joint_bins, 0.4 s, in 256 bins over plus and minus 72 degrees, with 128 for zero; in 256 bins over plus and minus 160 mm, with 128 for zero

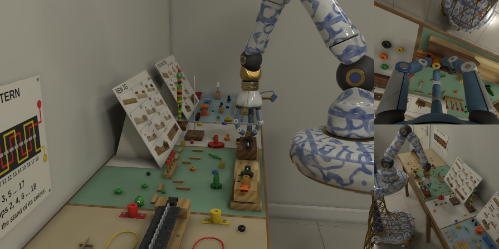R joints 19 27 -18 127 18 28 -133, 354 -208 90, 0 0 -100, 15 99 0, 24, tips 0 -20 147, 18 10 147, -17 10 147. Torso joints 567. Base. Camera 349 1173 503, 15 -95 -27, -99 -16 -1

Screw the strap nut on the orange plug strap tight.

126 128 126 128 129 128 133 23 128 132 128 124 126 128 132 126 128 128 128 128 128
